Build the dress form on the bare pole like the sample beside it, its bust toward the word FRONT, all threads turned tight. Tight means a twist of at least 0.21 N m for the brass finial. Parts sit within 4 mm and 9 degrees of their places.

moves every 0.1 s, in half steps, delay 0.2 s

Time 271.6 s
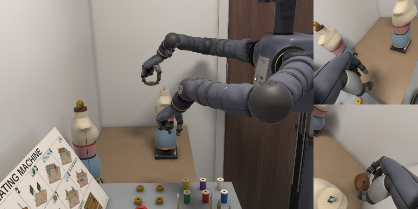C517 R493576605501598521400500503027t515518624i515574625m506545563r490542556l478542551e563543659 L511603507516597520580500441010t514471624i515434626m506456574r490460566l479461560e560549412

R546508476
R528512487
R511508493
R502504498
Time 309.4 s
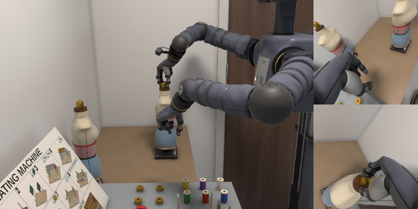C517 R505580597500600499445500584023t512526624i524564625m505564625r491542556l478541551e555521648 L511603507515597520580500441010t514471624i515435626m506456574r490460566l479461560e560550412

R502500502500404500500i500503500m500502500
R502500502500396500500
R502500500500396500500t501499500i500501500m500502500r500499502l500499502
R502500500500402500500
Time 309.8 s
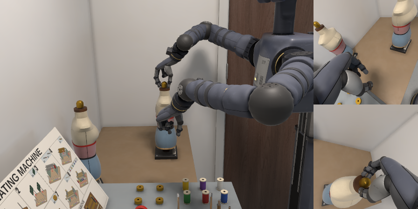C517 R505580597501600500408501539029t513524624i524569625m505567625r491541556l478541551e569527660 L511603507515597520580500441010t514471624i515435626m506456574r490460566l479461560e560550412

R500500500500406500500m500502500r500500504l501498503
R500500500498410500500t501499500i500501500m501502500r500499503l501498503
R500500502498414500500r499501505l500499505e519510509
R498500502498416500500r499500504l500500504
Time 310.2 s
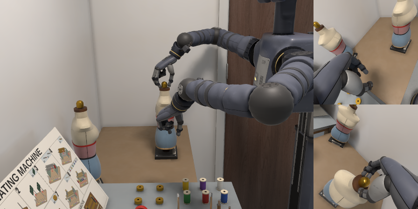C517 R506580597500600501406501467031t514524624i524570625m505569625r491540559l479540554e580534667 L511603507515597520580500441010t514471624i515435626m506456574r490460566l479461560e560550412

R498500500498416500500r500501503
R500500498500414500500r500500502l500500502e469524490
R500500500500406500500r500500502
R500502500500398500500t500504500i500497500m500497500
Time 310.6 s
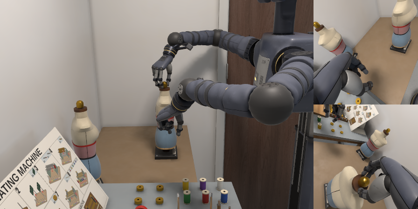C517 R506580597500600500444501417032t515523624i524571625m506570625r490540564l479539558e578536667 L511603507515597520580500441010t514471624i515435626m506456574r490460566l479461560e560550412

R498500500500396500500i500496500m500496500
R500500498500398500500t500504500i500496500
R500498498500420500500t500504500i500496500m500496500
R500500500500450500500t500501500i500499500m500500501l501500500e463496471
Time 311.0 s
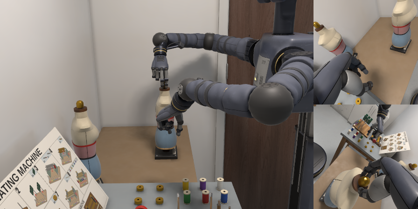C517 R505580597500600500516500401026t515526624i524568625m506567625r490540566l478539559e563539658 L511603507515597520580500441010t514471624i515435626m506456574r490460566l479461560e560550412

R502500500500490500500t501506499i499498500m500498500r500500499l501500499
R502500500500530500500t501512496i499495498m500496498r500500497l501500497
R502500502502568500500t501514496
R502500500502594500500i499494498m500496498r500500497e570496547
